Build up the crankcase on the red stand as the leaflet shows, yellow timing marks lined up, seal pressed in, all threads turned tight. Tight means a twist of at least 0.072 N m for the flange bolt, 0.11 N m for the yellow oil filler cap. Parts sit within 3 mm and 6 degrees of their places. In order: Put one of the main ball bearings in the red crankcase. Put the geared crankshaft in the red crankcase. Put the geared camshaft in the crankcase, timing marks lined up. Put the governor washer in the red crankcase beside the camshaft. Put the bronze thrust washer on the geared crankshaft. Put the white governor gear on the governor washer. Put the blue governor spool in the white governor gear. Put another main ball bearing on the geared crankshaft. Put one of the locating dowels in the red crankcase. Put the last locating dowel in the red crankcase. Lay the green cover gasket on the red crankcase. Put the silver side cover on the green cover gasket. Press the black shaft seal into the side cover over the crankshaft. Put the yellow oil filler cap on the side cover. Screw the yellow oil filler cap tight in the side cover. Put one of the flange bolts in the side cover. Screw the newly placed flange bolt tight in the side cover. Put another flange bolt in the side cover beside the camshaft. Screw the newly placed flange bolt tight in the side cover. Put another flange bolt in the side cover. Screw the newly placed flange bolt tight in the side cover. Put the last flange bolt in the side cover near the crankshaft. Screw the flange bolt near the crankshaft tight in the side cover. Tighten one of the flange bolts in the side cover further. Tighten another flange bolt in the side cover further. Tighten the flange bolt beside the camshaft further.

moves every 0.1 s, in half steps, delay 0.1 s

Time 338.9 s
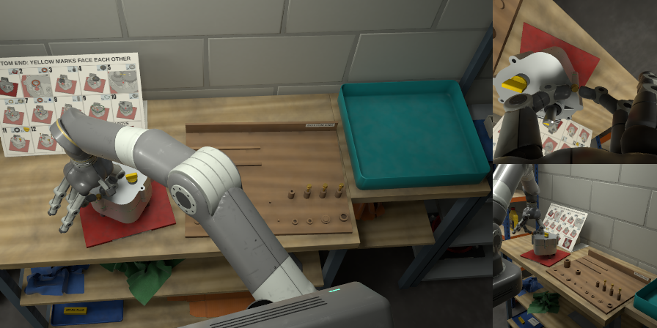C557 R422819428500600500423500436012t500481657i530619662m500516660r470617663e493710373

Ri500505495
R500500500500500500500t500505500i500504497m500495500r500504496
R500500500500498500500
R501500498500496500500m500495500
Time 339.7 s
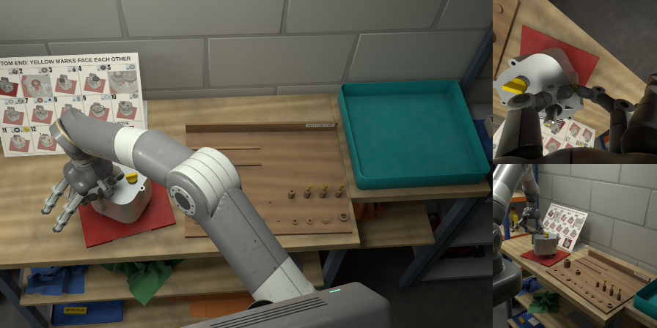C557 R422819428500600500412500453004t500485658i530623658m500512660r470624658e492710372

R502500501500602500500t500503498i500492506m500494497r500493506
R502500501500604500500t500504498i500492506r500492506
R502500501500604500500t500504497i500492506m500493496r500492506
R502500501500592500500i500492505r500492506
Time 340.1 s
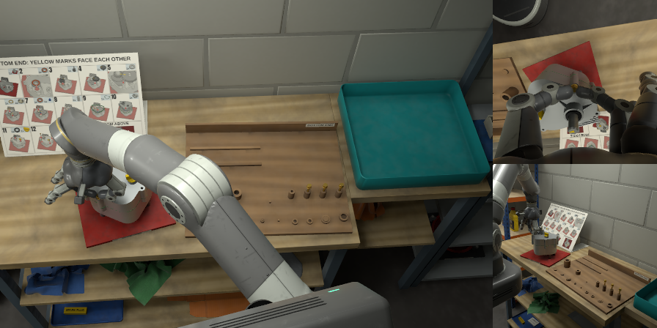C557 R422819428500600500405500530004t500485657i530613666m500512660r470614665e489710368

R502500501500550500500i500492505m500492496r500492505
R502500501500514500500i500492505r500492505
Ri500492505r500492505
Ri500492504r500492505
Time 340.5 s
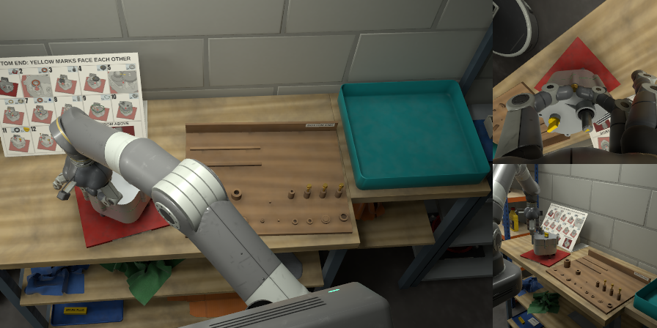C557 R421819428500600500414500551004t500485657i530603672m500512660r470604672e487710367

R502500501500496500500t500503498i500496502m500495497r500496502
R502500501500492500500t500501500i500503498m500499500r500503498
R502498501500478500500t500499500i500506497m500501500r500506497e499498498
R502498499500442500500t500497500m500503500r500505497
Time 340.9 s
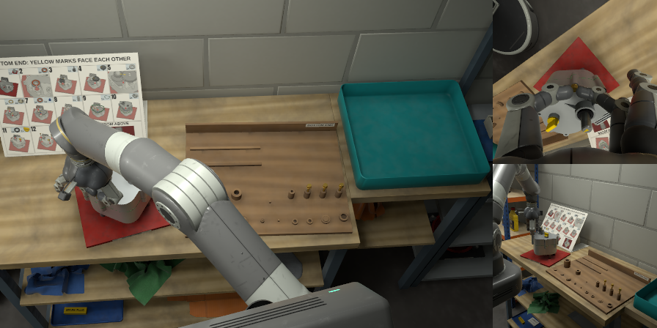C557 R422819428500600500410500544005t500485657i530603672m500512660r470604672e487710367

R501500498500410500500t500496500m500503500
R502500501500400500500t500498500
R500500500500400500500t500499500i500508495m500502500r500508495
R501500498500400500500i500514491r500513491
